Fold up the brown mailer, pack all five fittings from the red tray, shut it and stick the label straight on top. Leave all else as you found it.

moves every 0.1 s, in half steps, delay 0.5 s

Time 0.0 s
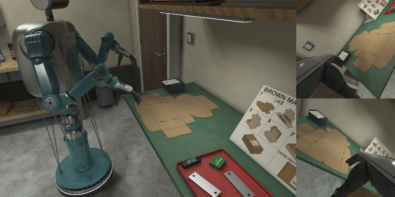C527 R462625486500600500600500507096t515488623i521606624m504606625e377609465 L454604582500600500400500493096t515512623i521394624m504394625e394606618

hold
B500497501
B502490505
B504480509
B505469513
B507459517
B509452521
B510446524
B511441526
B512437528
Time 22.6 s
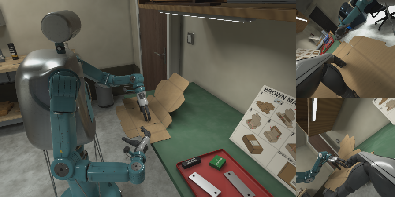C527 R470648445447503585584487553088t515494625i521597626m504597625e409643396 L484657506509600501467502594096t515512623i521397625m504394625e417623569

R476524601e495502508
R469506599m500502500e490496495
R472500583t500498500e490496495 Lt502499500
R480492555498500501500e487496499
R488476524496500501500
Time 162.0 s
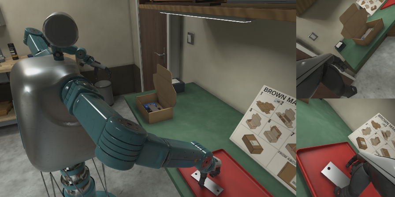C527 R548656385500600500579500561045t514505621i515588621m506543574e479569337 L413622574505600501402505482060t515490624i521416625m504415625e324544553

hold
hold
R492500495t500504495i500495493
R485500489t500506492
R488500490t500505492i500496493
Rt501504493i501496493
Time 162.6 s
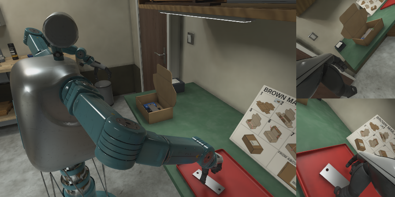C527 R548653385500600500579500561045t515506621i515588621m506543574e478568336 L413622574505600501402505482060t515490624i521416625m504415625e324544553

Rt501504495i501498496
Rt500504500i500497500
Rt500501498i500499497
Rt500502501i500497499
Rt500506499i501493498m500500497
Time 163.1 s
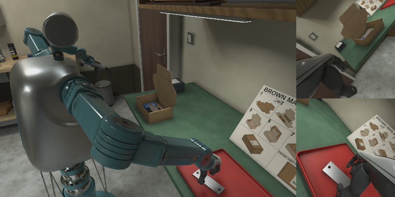C527 R546653383500600500579500561033t515513611i516580611m506543574e477567335 L413622574505600501402505482060t515490624i521416625m504415625e324544553

Rt500500498i500501499m500500501
Rt500501500i500499499m500501500
Rt500497498i499504499m500500502
Ri500502499
hold
Ri500501500
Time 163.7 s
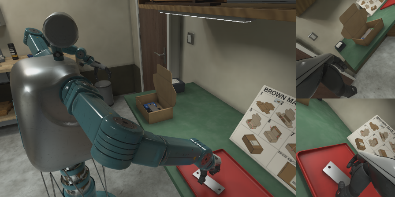C527 R546653383500600500579500561027t516517610i516576609m506543573e477567335 L413622574505600501402505482060t515490624i521416625m504415625e324544553

hold
R500502500
R502518499
R501532497
R501536497
R500530496
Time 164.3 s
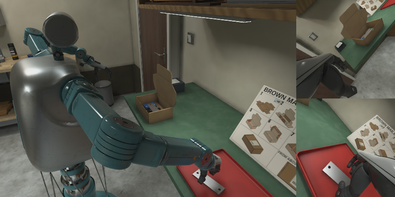C527 R546653383500600500579500561030t516516607i516578607m506543574e477567335 L413622574505600501402505482060t515490624i521416625m504415625e324544553

R499518498
hold
R500502500
hold
hold
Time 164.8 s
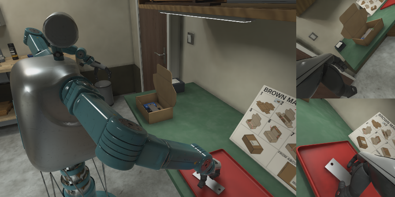C527 R547660383500600500579500561030t516516607i516578608m506543574e479569337 L413622574505600501402505482060t515490624i521416625m504415625e324544553

Rt501504499i501495500
hold
Rt501505499i501495500
Rt500499500i500495500
Ri500495500
Rt500501500i500499500
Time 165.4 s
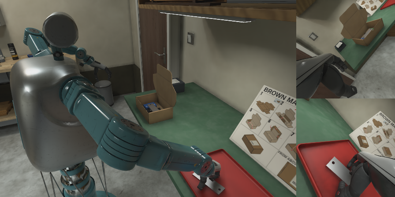C527 R547660383500600500579500561029t516516607i516577607m506543574e479570337 L413622574505600501402505482060t515490624i521416625m504415625e324544553

Rt500507499i500497499m500500498
Rt501511498i501494498m500500497
Rt501511498i502492497m500500497
Rt501511497i502489496m500500497
Rt501511497m500500497
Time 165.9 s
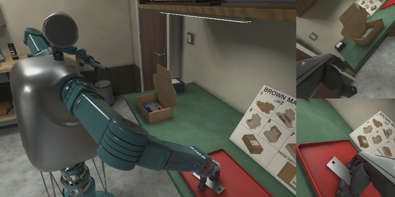C527 R547660383500600500579500561024t516518606i517571607m506543574e479570337 L413622574505600501402505482060t515490624i521416625m504415625e324544553

Rm500500497
Rm500500497
R500498500
R500480500t501511497m500500497
R499456503
R494434519502502499500m500500497e475484486
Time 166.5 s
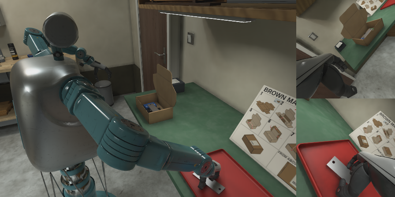C527 R547660383500600500579500561021t517521606i517571607m506543569e479570337 L413622574505600501402505482060t515490624i521416625m504415625e324544553

R485428540500504500500
R472446573500506500500
R462472598500510500500m500501499
R458486614501512502500
R457488617501512502500
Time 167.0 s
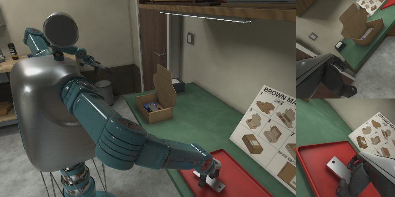C527 R547656383500600500579500561021t517521607i517571607m506543566e478568336 L413622574505600501402505482060t515490624i521416625m504415625e324544553

R456490615500510500500
R456490615502510499500
R456488615502510499500
R456488615500510500500e570544572
R456490615500512500500
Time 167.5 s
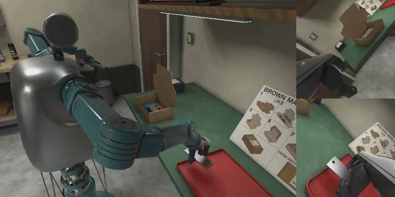C527 R538644405499600500583501555022t517521607i517571607m506544563e480570338 L413622574505600501402505482060t515490624i521416625m504415625e324544553

R456490615500512500500
R455492613500510500500
R455490613500510500500
R458490614500508500500
R459492616500508500500e529528639
